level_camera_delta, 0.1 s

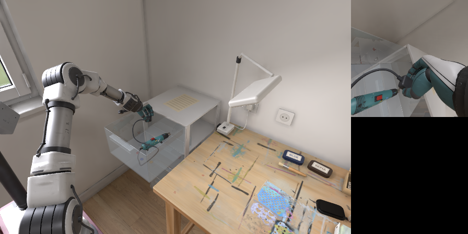R -170 691 1027, 38 92 9, 3 -11 99, 31, tips 15 23 124, 22 68 126, 4 70 125, -13 64 122. Camera 902, 0 56 83, 100 0 0

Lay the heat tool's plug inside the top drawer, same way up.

R482554509500501500485t502520495i499487497m500494498r500500500
